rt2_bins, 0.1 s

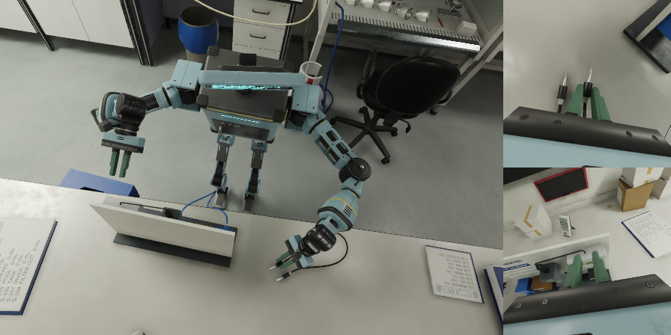R 550 -316 344, 84 -2 -55, -2 -100 -1, 20. L 648 268 42, 34 -50 -80, -83 -56 0, 16. Base. Camera 916 91 1123, -52 -1 -85, -17 98 10

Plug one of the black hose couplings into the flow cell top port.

0 128 128 128 128 128 128 209 128 128 130 128 128 128 255 128 128 128
